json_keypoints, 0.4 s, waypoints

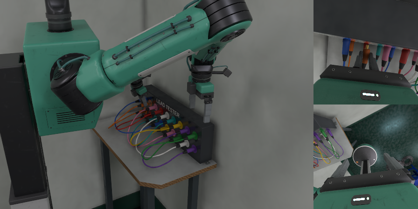R 489 -108 1221, 0 0 -100, 0 -100 0, 110. L 485 601 943, 31 7 -95, 22 -98 0, 19. Base. Camera 21 -1059 1738, 28 86 -42, 95 -31 0
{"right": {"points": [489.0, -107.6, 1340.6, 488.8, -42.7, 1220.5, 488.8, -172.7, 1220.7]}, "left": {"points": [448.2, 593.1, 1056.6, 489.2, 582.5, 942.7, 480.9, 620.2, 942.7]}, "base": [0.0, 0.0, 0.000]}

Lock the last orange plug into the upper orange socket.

{"right": {"points": [488.8, -108.0, 1340.6, 488.6, -43.1, 1220.6, 488.6, -173.1, 1220.6]}, "left": {"points": [469.7, 598.2, 1057.9, 508.7, 596.8, 944.0, 504.4, 616.3, 944.0]}, "base": [-0.1, -0.1, 0.001]}
